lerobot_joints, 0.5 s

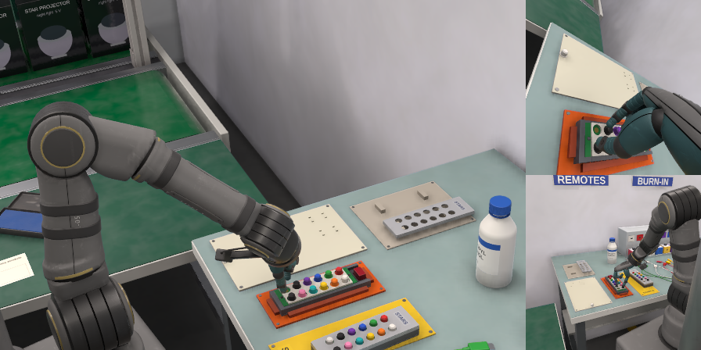R joints 94 -16 75 137 70 51 -109, 390 13 48, 1 1 -100, 73 68 1, 9, tips 13 24 105, 13 54 105, 6 37 61. Torso joints 495. Base. Camera -159 -921 965, 41 73 -55, 84 -53 -8
{"j1.pos": 94.3, "j2.pos": -15.6, "j3.pos": 75.4, "j4.pos": 136.6, "j5.pos": 70.1, "j6.pos": 50.8, "j7.pos": -109.1, "grip.pos": 11, "thumb_x.pos": 12.6, "thumb_y.pos": 24.4, "thumb_z.pos": 104.5, "index_x.pos": 12.7, "index_y.pos": 54.5, "index_z.pos": 105.2, "middle_x.pos": 5.5, "middle_y.pos": 37.0, "middle_z.pos": 60.7, "t1.pos": 494.7, "forward.pos": 0.0, "left.pos": 0.0, "turn_left.pos": 0.0}

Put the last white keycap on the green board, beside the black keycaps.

{"j1.pos": 81.4, "j2.pos": -19.7, "j3.pos": 84.0, "j4.pos": 132.6, "j5.pos": 72.5, "j6.pos": 55.1, "j7.pos": -108.5, "grip.pos": 10, "thumb_x.pos": 12.7, "thumb_y.pos": 23.8, "thumb_z.pos": 104.6, "index_x.pos": 12.7, "index_y.pos": 53.5, "index_z.pos": 105.2, "middle_x.pos": 5.5, "middle_y.pos": 37.0, "middle_z.pos": 62.2, "t1.pos": 494.9, "forward.pos": 0.1, "left.pos": 0.0, "turn_left.pos": 0.0}
